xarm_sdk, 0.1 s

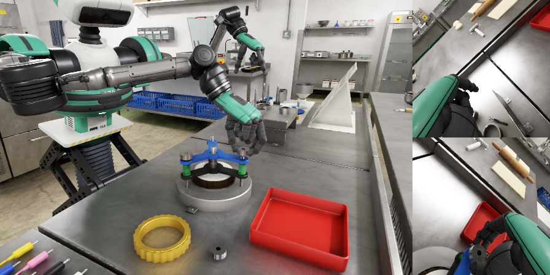R 649 1 133, 0 1 -100, 98 22 0, 22, tips 15 27 124, 24 63 126, 7 64 125, -10 41 58, -21 40 52. L 469 376 266, 0 0 -100, -100 0 0, 72, tips 15 12 123, 15 -105 124, 6 -44 75, -10 -41 66, -21 -39 60. Base. Camera 905 -506 369, -55 76 -35, 81 58 0
right.set_servo_cartesian([648.7, 0.6, 133.1, -179.8, -0.4, 102.5])
right.set_gripper_position(192)
right.move_thumb(14.6, 27.0, 124.1)
right.move_index(24.2, 63.1, 125.7)
right.move_middle(6.5, 64.2, 125.0)
right.move_ring(-9.8, 40.6, 57.9)
right.move_little(-21.3, 40.1, 52.5)
left.set_servo_cartesian([469.3, 375.7, 266.4, 180.0, 0.0, -90.0])
left.set_gripper_position(636)
left.move_thumb(15.1, 12.3, 123.0)
left.move_index(15.0, -105.5, 123.6)
left.move_middle(6.2, -43.6, 74.6)
left.move_ring(-10.3, -40.5, 66.5)
left.move_little(-21.0, -39.0, 59.5)
base.move(0.0, 0.0, 0.0)

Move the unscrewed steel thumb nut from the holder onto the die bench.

right.set_servo_cartesian([649.0, 0.6, 136.7, -180.1, -0.4, 111.8])
right.set_gripper_position(57)
right.move_thumb(16.6, 44.5, 119.1)
right.move_index(22.3, 53.3, 122.7)
right.move_middle(5.9, 56.8, 122.1)
right.move_ring(-9.8, 41.5, 56.7)
right.move_little(-21.1, 40.9, 51.4)
left.set_servo_cartesian([469.2, 375.9, 266.3, 180.0, 0.0, -90.0])
left.set_gripper_position(635)
left.move_thumb(15.1, 12.1, 123.1)
left.move_index(15.4, -105.7, 124.2)
left.move_middle(6.3, -43.2, 74.9)
left.move_ring(-10.4, -40.7, 66.5)
left.move_little(-20.6, -39.0, 59.3)
base.move(0.0, 0.1, 0.0)
